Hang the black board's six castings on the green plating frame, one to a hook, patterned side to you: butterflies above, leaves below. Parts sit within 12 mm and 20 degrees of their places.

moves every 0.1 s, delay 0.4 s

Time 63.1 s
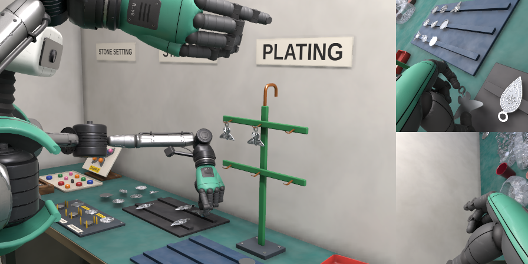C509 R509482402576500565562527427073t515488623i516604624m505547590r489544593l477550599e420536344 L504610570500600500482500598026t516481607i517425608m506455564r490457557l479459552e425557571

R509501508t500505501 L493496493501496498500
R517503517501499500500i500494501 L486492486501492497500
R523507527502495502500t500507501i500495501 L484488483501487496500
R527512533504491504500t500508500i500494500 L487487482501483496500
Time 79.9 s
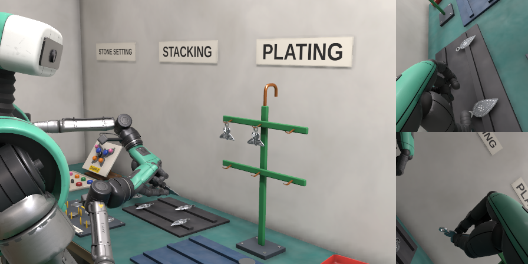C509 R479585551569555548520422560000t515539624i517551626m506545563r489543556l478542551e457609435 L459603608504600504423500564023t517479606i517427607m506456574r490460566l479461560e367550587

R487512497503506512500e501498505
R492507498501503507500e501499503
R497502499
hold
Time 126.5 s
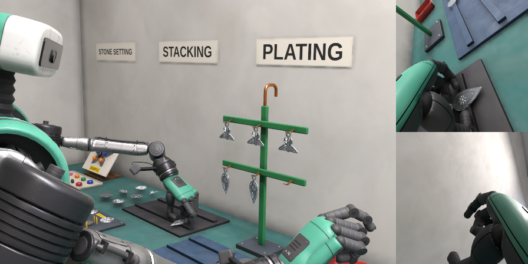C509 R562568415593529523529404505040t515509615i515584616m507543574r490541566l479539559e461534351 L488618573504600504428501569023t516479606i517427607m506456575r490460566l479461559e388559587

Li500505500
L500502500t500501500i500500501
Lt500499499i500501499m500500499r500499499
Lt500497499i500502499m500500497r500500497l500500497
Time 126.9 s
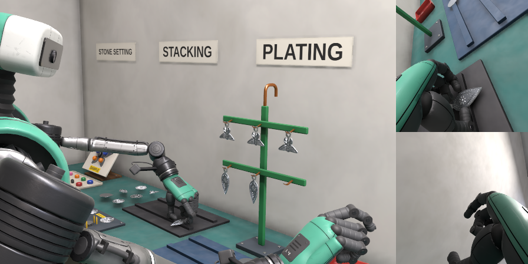C509 R562568415593529523529404505040t515509615i515584616m507543574r490541566l479539559e461534351 L488618573504600504428501569015t517474606i517433607m506456575r490460566l479461559e388559587

L499499500
L499495500t500497499i501504499m500500497r500500497
L500490500t500497499i501505499m500500497r500500497l501499498
L500484498m500500497r500500497l501499498
L497479490
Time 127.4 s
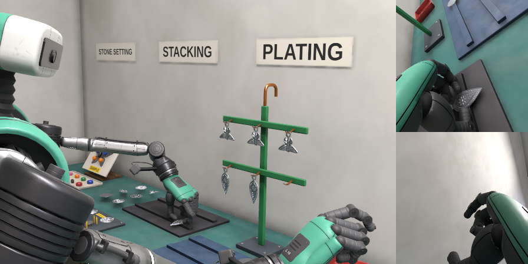C509 R562568415593529523529404505040t515509615i515584616m507543574r490541566l479539559e461534351 L488618573504600504428500569014t517474606i517434607m506456573r490460564l479461558e388559587

L496476479502500498500m500500497r500499498l500500498
L501474468505501494500
L508473461508501490500m500500497r500499498l500499498e499490501
L515474458511501488500e507491500
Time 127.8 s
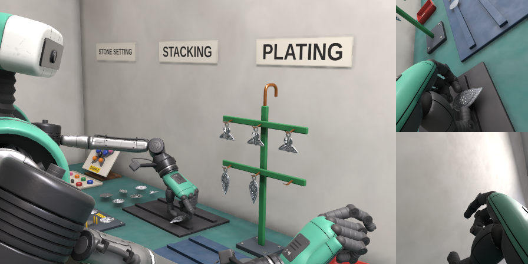C509 R562568415593529523529404505040t515509615i515584616m507543574r490541566l479539559e461534351 L487614573504600504428500569014t517474607i518434608m506456569r490460561l479460555e387557587

L519476457512501486500e513494499
L522479458512502486500m500499499r499499499e519497498
L523480461513502486500
L524482462513501485500
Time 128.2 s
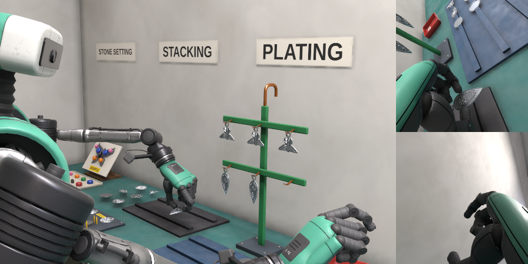C509 R562567415593529523529404505040t515509615i515584616m507543574r490541566l479539559e461534351 L490602559514598513429501570014t517474607i518434608m506456566r490459558l479459553e387553588

L524483463513501485500
L525484465513501485500
L526485466513501486500
L528486466513501486500
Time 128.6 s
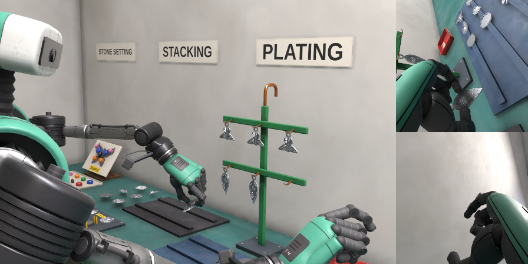C509 R562568415593529523529404505040t515509615i515584616m507543574r490541566l479539559e461534351 L500593542534589530431502572014t518474607i518434608m506455564r490458558l478459552e397553586

L529486466513501486500
L531486466513501485500e538502476
L533486466513501485500
L534487468513501487500
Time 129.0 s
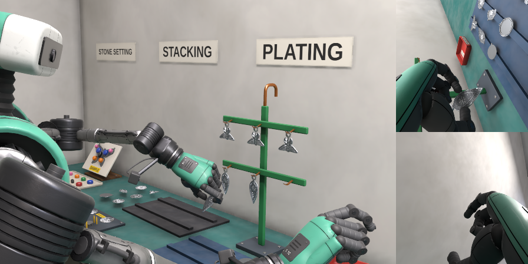C509 R562568415593529523529404505040t515509615i515584616m507543574r490541566l479539559e461534351 L512586528552573545433502574014t518474607i518434608m506455564r490458557l478459552e412555580

L535488471512501488500
L534490478510501489500
L530493484508500492500
L525496494505500496500
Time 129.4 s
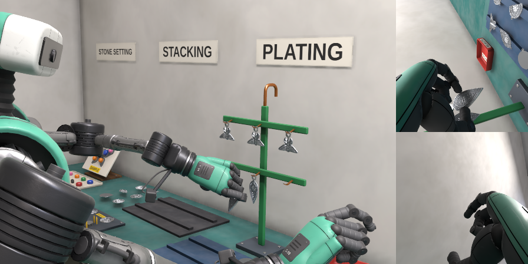C509 R562568415593529523529404505040t515509615i515584616m507543574r490541566l479539559e461534351 L527579513565551556434501575014t518474607i518434608m506455564r490458557l478459552e429556568

L519498501
L511500504
hold
hold
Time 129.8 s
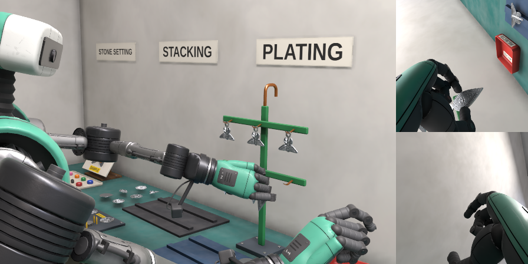C509 R562568415593529523529404505040t515509615i515584616m507543574r490541566l479539559e461534351 L539575505571535562434500575014t518474607i518434608m506455564r490458557l478459552e437557559

L499500500500500499500
hold
hold
L503501503e500496501
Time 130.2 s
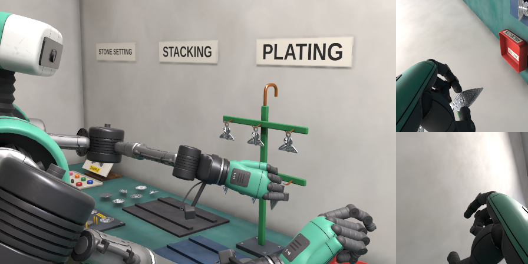C509 R562568415593529523529404505040t515509615i515584616m507543574r490541566l479539559e461534351 L545575505571533562435499576014t518474607i518434608m506455564r490458557l478459552e439556556

L506503506
L507504506
L505504505
L504503504501500499500
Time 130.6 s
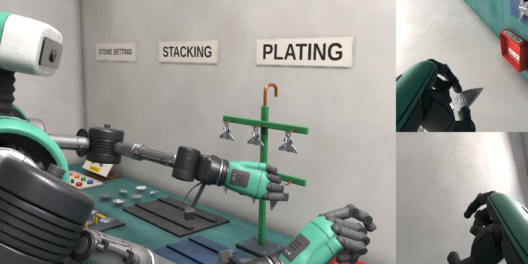C509 R562568415593529523529404505040t515509615i515584616m507543574r490541566l479539559e461534351 L545575505572532562435500576014t518474607i518434608m506455564r490458557l478459552e439557556

L505504505502500498500
L505504504503500497500
L505503504503500497500
L504501503502500497500
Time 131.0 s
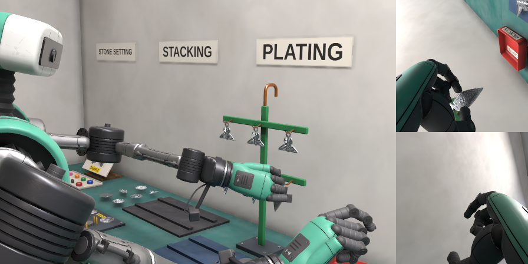C509 R562568415593529523529404505040t515509615i515584616m507543574r490541566l479539559e461534351 L547577508572532562435500576014t518474607i518434608m506455564r490458557l478459552e439556556

L502500502
L500500501
hold
hold
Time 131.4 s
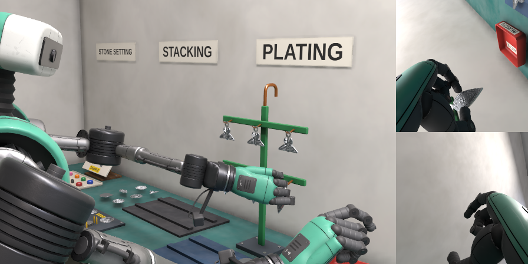C509 R562568415593529523529404505040t515509615i515584616m507543574r490541566l479539559e461534351 L550578510573527563434499576014t518474607i518434608m506455564r490458557l478459552e439558556

hold
L500500500t500499499i500503499
Lt499500500i500501500
Lt500501500i500499500
Lt500502500i500498500
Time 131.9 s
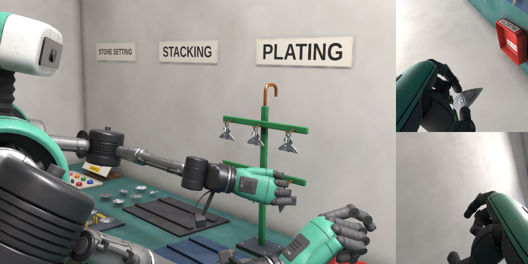C509 R562568415593529523529404505040t515509615i515584616m507543574r490541566l479539559e461534351 L550578510573526563435500576014t518474607i518434608m506455564r490458557l478459552e439558556

Lt500504500i500495500m500500502r500500501l500501501
Lt499507500i499492500m500501505r500502503l500502504
Lt499505500m500501507r500501506l500501503
Ll500500503
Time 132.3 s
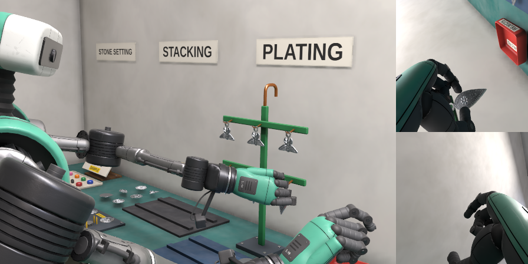C509 R562568415593529523529404505040t515509615i515584616m507543574r490541566l479539559e461534351 L550578510573526563435500576015t517474607i518434608m506455564r490458557l478459552e439558556

Lm500500504r500500504l500500503
Lm500500503l501500502
L498499498r500500502l501500502
L495499496
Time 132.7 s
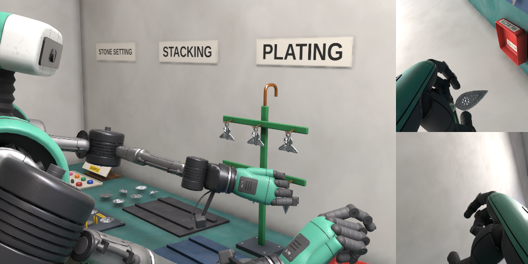C509 R562568415593529523529404505040t515509615i515584616m507543574r490541566l479539559e461534351 L550578510573526563435500576025t516481607i517426608m506456571r490460563l478460556e439558556

L490499492
L487498490l500501501
L483497486t499504501i499496500
L479497483
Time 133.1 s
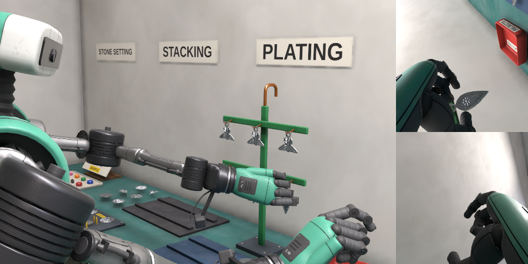C509 R562568415593529523529404505040t515509615i515584616m507543574r490541566l479539559e461534351 L550578509573526563435500576025t516481607i517425608m506456574r490460565l478460558e439558556

L476496480t499505502i499496502e501499499
L473494477t499507508i499496507e503497498
L473492476t499504505i499496505
L475493479t500502504i500496505
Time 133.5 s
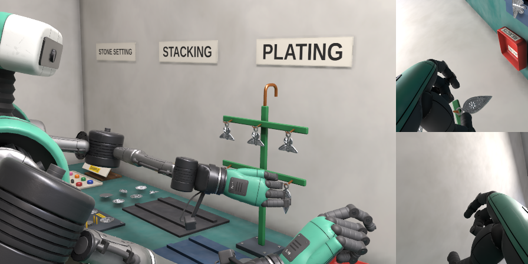C509 R562568415593529523529404505040t515509615i515584616m507543574r490541566l479539559e461534351 L543577504573526563435500576028t516483607i516423608m506456574r490460566l478461559e438559556

L479493482t500501502
L483494485
L488495490t500501501
hold
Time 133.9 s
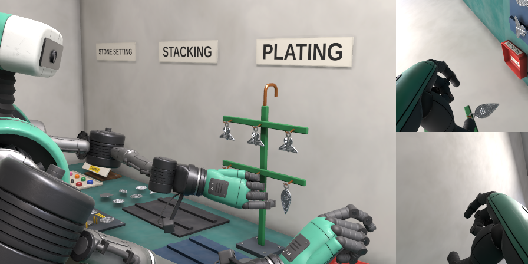C509 R562568415593529523529404505040t515509615i515584616m507543574r490541566l479539559e461534351 L531574494573526563435500576038t515489614i515417615m506456574r490460566l478461560e439559555

hold
hold
L500500500
hold
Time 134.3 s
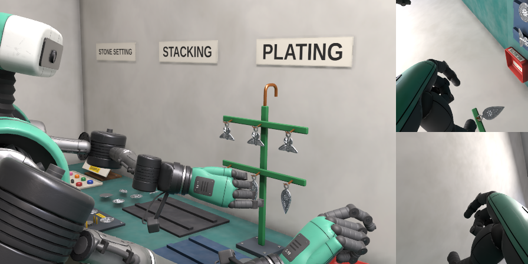C509 R562568415593529523529404505040t515509615i515584616m507543574r490541566l479539559e461534351 L526573489573526563435500576040t515490616i515416616m506456574r490460566l478461560e440559553

hold
hold
hold
hold
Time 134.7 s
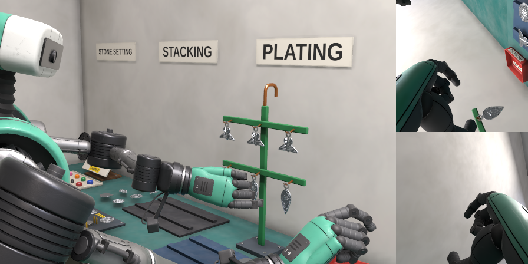C509 R562568415593529523529404505040t515509615i515584616m507543574r490541566l479539559e461534351 L526573489573526563435500576040t515491616i515416616m506456574r490460566l478461560e440559553

hold
hold
hold
hold
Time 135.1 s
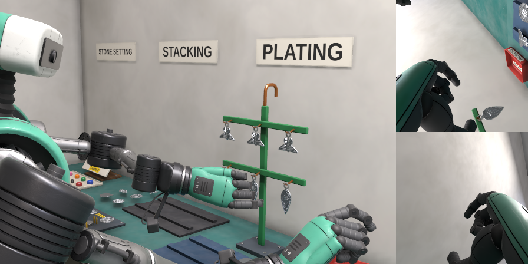C509 R562568415593529523529404505040t515509615i515584616m507543574r490541566l479539559e461534351 L526573489573526563435500576040t515491616i515416616m506456574r490460566l478461560e440559553

done
